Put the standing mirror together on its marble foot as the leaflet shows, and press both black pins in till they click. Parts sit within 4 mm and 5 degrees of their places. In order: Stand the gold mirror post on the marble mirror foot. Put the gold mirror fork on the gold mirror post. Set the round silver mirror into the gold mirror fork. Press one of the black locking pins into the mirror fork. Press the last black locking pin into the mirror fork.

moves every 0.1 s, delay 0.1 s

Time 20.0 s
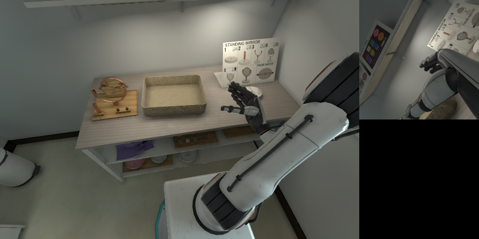C554 R556625374410485540541496591136t521485675i530648677m506649678r482650673l460647646e570546296

hold
B505500500
B517500500
R499500501 B527500500
B527500500
B516500500
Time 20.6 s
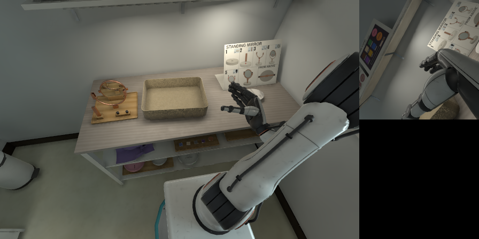C554 R556625374410485541541496591136t521484675i530648677m506649678r482650673l460647646e570546294

R500499498
hold
hold
hold
hold
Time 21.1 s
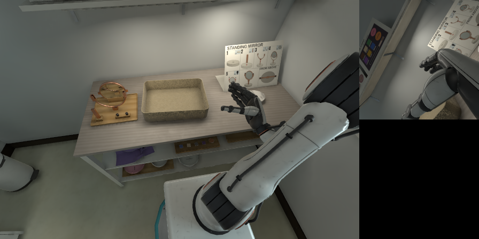C554 R556625374410485540541496591136t521484675i530648677m506649678r482650673l460647646e570546296

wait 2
Ri499500500m500495500
Ri496500500m500466495r500478502l501493503
Ri494500500m501428470r501439488l503462509
Ri493500499m502430444r503414448l509420487
Rm503459442r503438426l509420447
